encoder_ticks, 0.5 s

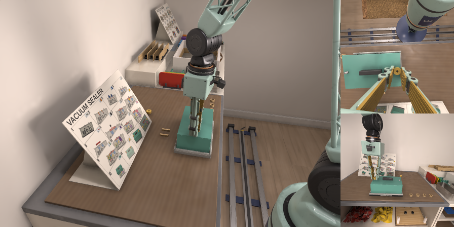R joints 31 13 136 0 31 158, 434 -244 138, 0 0 -100, 16 99 0, 25. Torso joints 69. Base. Camera 383 480 674, 17 -82 -55, -98 -22 2
2404,2201,3595,2052,2398,3844,25,69,0,0,2048

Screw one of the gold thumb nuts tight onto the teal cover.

2404,2201,3595,2052,2398,3845,40,69,0,0,2048
